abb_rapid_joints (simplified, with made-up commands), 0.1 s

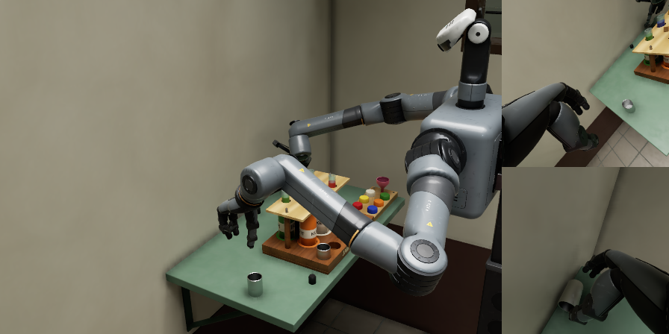R joints 69 33 -74 48 -145 77 -47, 738 -245 67, 43 -3 -90, 9 -99 8, 73, tips 17 2 124, 28 91 125, 6 91 125, -13 40 66. L joints -31 66 44 125 83 -74 -3, 415 483 268, 0 1 -100, -97 23 0, 50, tips 17 -14 123, 27 -79 124, 6 -80 125, -13 -40 66. Torso joints 707. Base. Camera -300 1356 960, 56 -72 -41, -81 -59 -5
T_ROB_R: MoveAbsJ [68.6,32.8,-74.3,48.2,-145.4,76.8,-46.6], v10, fine, tool0;
T_ROB_R: g_MoveTo 72.5;
T_ROB_R: Set_thumb [16.8,2.4,123.5];
T_ROB_R: Set_index [27.7,91.4,124.5];
T_ROB_R: Set_middle [5.6,91.4,124.7];
T_ROB_R: Set_ring [-13.1,39.9,66.4];
T_ROB_L: MoveAbsJ [-31.4,65.5,44.4,125.4,82.9,-74.0,-3.0], v10, fine, tool0;
T_ROB_L: g_MoveTo 49.6;
T_ROB_L: Set_thumb [16.6,-13.5,123.5];
T_ROB_L: Set_index [26.5,-79.4,124.5];
T_ROB_L: Set_middle [5.6,-79.7,124.6];
T_ROB_L: Set_ring [-13.1,-40.1,66.3];
Set_torso [707.4];
Set_base [0.0,0.0,0.0];

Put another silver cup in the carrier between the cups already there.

T_ROB_R: MoveAbsJ [69.4,29.3,-76.9,41.4,-143.7,73.2,-47.0], v300, fine, tool0;
T_ROB_R: g_MoveTo 71.6;
T_ROB_R: Set_thumb [16.8,2.9,123.5];
T_ROB_R: Set_index [27.7,91.0,124.5];
T_ROB_R: Set_middle [5.6,90.9,124.7];
T_ROB_R: Set_ring [-13.6,39.8,66.2];
T_ROB_L: MoveAbsJ [-31.3,65.6,44.5,125.3,83.0,-74.1,-3.0], v10, fine, tool0;
T_ROB_L: Set_thumb [16.6,-13.4,123.5];
T_ROB_L: Set_index [27.0,-79.1,124.5];
T_ROB_L: Set_middle [5.6,-79.8,124.5];
T_ROB_L: Set_ring [-13.3,-40.0,66.1];
